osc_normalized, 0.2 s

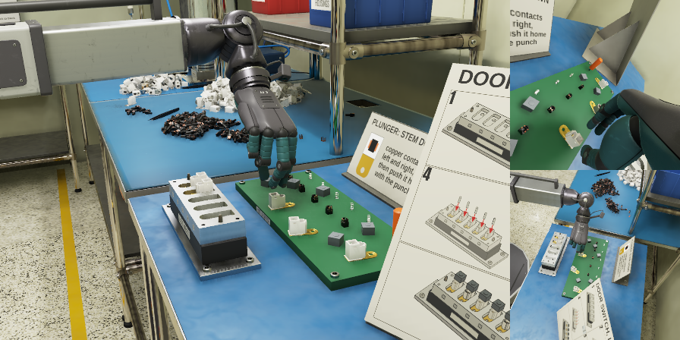R 712 -60 68, -13 -2 -99, 17 -98 0, 23, tips 15 28 122, 23 67 123, 6 67 123, -8 31 78, -18 32 70. Base. Camera 420 -818 368, 31 89 -34, 94 -34 -4

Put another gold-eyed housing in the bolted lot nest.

[0.036, -0.001, -0.031, -0.004, 0.002, -0.246, 0.50, 0.000, 0.000, 0.000, 0.000, 0.000, 0.000, 0.000, 0.000, 0.000, 0.000, 0.000, 0.000, 0.000, 0.000, 0.000, 0.000, 0.000, 0.000]
